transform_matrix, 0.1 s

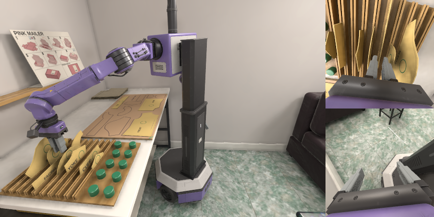R -78 -293 466, -65 14 -75, -1 98 19, 94. L 97 796 889, 0 -1 -100, 86 51 0, 17. Base. Camera -599 924 1286, 59 -70 -41, -78 -62 -7
right matrix: -0.762 -0.014 -0.647 -0.078 -0.136 0.981 0.138 -0.293 0.633 0.193 -0.750 0.466; gripper: 0.094
left matrix: -0.506 0.863 -0.002 0.097 0.863 0.506 -0.005 0.796 -0.003 -0.005 -1.000 0.889; gripper: 0.017
base: 0.000 0.000 0.000

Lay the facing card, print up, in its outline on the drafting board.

right matrix: -0.762 -0.015 -0.647 -0.079 -0.136 0.981 0.138 -0.293 0.633 0.193 -0.749 0.466
left matrix: -0.506 0.862 -0.002 0.098 0.862 0.506 -0.004 0.796 -0.003 -0.004 -1.000 0.877
